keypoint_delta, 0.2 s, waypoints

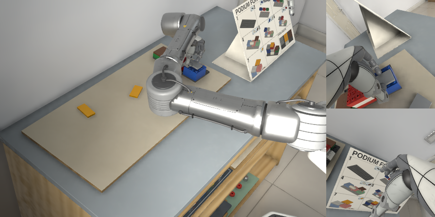R 492 680 1388, 0 100 0, -54 0 84, 104, tips 9 -10 133, 25 112 135, 7 113 135, -11 113 131. L 199 896 1286, 9 99 -4, -64 3 -77, 14, tips 16 -29 122, 18 -70 124, 7 -48 68, -11 -47 60. Base. Camera 979, 6 66 75, 100 -9 0

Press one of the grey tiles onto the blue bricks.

R500501501 L499516501509499510491500489t499491498i501509496m500500500r500500500 B500500500
